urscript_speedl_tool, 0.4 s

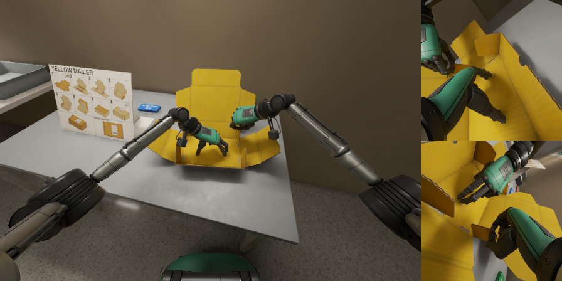R 126 414 461, 6 91 41, -99 0 14, 0, tips 17 38 106, 19 51 108, 7 44 65, -9 41 57, -21 40 52. L 2 475 373, 3 100 2, -100 3 -1, 96, tips 15 12 123, 24 -106 124, 7 -107 125, -10 -40 66, -21 -39 59. Base. Head 0 38. Camera 1270, 0 73 69, 100 0 0

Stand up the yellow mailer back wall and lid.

speedl(in_tool([0.053, -0.003, -0.004, 0.00, -0.17, 0.00]), a=5) # right
rq_move(255) # right
set_thumb([0.000, 0.000, 0.000]) # right
set_index([0.000, 0.000, 0.000]) # right
set_middle([0.000, 0.001, -0.004]) # right
set_ring([-0.002, 0.005, -0.004]) # right
set_little([-0.001, 0.004, -0.005]) # right
speedl(in_tool([-0.017, 0.016, -0.050, 0.04, -0.10, 0.01]), a=5) # left
rq_move(62) # left
set_thumb([-0.003, -0.037, 0.001]) # left
set_index([0.001, 0.046, 0.003]) # left
set_middle([0.001, 0.034, -0.004]) # left
set_ring([0.000, 0.000, 0.000]) # left
set_little([0.000, 0.000, 0.000]) # left
set_base([0.000, 0.000, 0.000])
set_head([0.00, 0.00])
